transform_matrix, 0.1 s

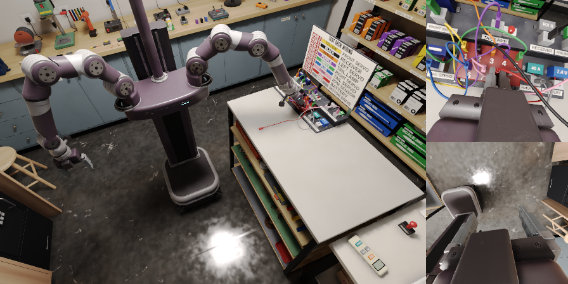R 237 -501 120, 0 0 -100, 0 -100 0, 94. L 231 727 54, 0 62 -79, 100 -1 0, 10. Base. Camera 1015 -60 978, -61 17 -78, 37 93 -8
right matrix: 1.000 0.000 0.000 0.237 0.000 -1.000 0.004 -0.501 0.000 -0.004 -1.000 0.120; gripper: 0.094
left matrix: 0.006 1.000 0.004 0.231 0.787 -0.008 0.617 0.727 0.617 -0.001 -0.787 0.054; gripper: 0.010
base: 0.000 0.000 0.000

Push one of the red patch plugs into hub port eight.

right matrix: 1.000 0.000 -0.001 0.238 0.000 -1.000 0.001 -0.500 -0.001 -0.001 -1.000 0.120
left matrix: 0.008 1.000 0.004 0.230 0.800 -0.009 0.601 0.725 0.601 -0.002 -0.800 0.043; gripper: 0.000
